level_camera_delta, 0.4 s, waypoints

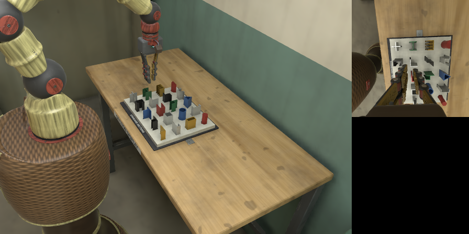R -78 695 1181, 0 100 0, 87 0 49, 15. Base. Camera 876, 3 61 79, 100 -4 0

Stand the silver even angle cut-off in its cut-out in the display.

R500492502499501500549 B500500500
